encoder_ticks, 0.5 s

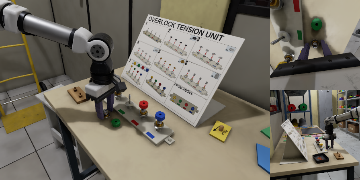R joints -63 96 106 106 88 73 -151, 711 96 19, 0 -1 -100, -95 -32 1, 40. Torso joints 597. Camera 478 -342 417, 54 65 -54, 78 -62 3
1331,3137,3249,3258,3051,2882,330,40,597

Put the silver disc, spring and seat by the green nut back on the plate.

1332,3132,3254,3256,3058,2877,329,25,597
